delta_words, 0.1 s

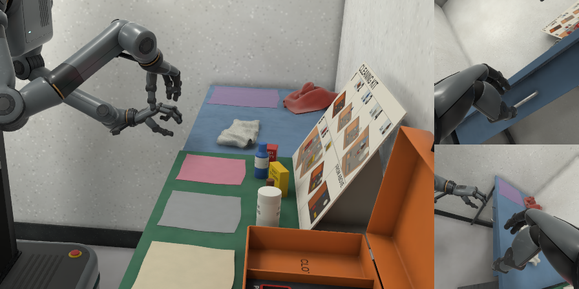R -138 414 1410, 5 100 8, 52 -9 85, 72, tips 17 2 124, 28 91 124, 6 91 125, -13 41 67. L -130 588 1691, 85 51 -10, -51 86 5, 38, tips 17 -20 124, 26 -74 125, 6 -74 124, -13 -40 67. Base. Camera 1336, 1 36 93, 100 -3 0

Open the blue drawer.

R right 0t500500500i500500500r500500499 L right 3 down 6 near 1 ccw 1 tipright 3 close 1t500500500i500500500m500500500r500500500
